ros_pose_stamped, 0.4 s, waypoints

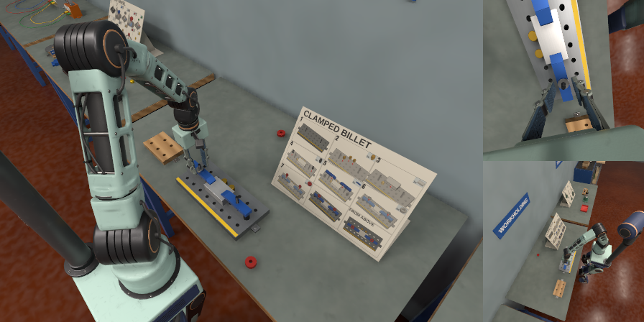R 356 254 96, 0 1 -100, -100 1 0, 41. Base. Camera 13 -418 869, 43 54 -73, 73 -68 -7
pose: {position: {x: 0.3559, y: 0.2539, z: 0.0959}, orientation: {x: -0.704, y: 0.711, z: 0.003, w: 0.003}}
gripper: {position: 0.0405}
base: {forward: 0.0000, left: 0.0000, turn_left: 0.000}

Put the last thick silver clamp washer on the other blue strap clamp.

pose: {position: {x: 0.3557, y: 0.2539, z: 0.1495}, orientation: {x: -0.704, y: 0.710, z: 0.003, w: 0.003}}
